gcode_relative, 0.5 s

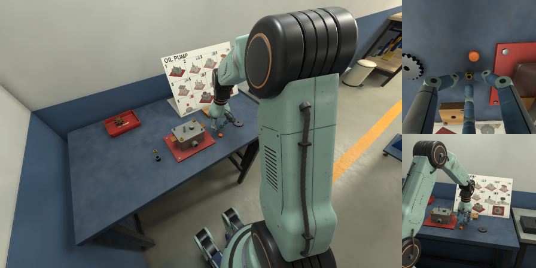R 426 -175 29, 0 1 -100, 53 85 1, 22, tips 0 -19 147, 16 9 146, -16 10 147. Camera 47 168 554, 55 -36 -76, -55 -84 0

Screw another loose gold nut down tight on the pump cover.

G91 G1 X0.1 Y-0.3 Z-14.3 A0.0 B0.0 C0.0 S22.3
